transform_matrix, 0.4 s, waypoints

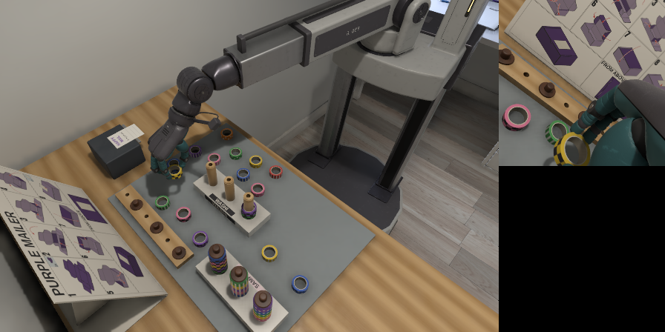R 769 -210 112, 0 0 -100, 99 -16 0, 31, tips 15 22 121, 24 68 123, 6 68 123, -8 28 68, -17 31 59. Base. Camera 1087 303 805, -49 -41 -77, -62 78 -1
matrix: 0.164 0.986 -0.001 0.769 0.986 -0.164 -0.005 -0.210 -0.005 0.000 -1.000 0.112; gripper: 0.031; thumb: 0.015 0.022 0.121; index: 0.024 0.068 0.123; middle: 0.006 0.068 0.123; ring: -0.008 0.028 0.068; little: -0.017 0.031 0.059
base: 0.000 0.000 0.000

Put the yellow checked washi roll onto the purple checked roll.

matrix: 0.137 0.991 -0.003 0.741 0.991 -0.137 -0.002 -0.099 -0.002 -0.002 -1.000 0.154; gripper: 0.016; thumb: 0.016 0.036 0.118; index: 0.023 0.062 0.122; middle: 0.006 0.062 0.121; ring: -0.008 0.029 0.065; little: -0.016 0.031 0.058
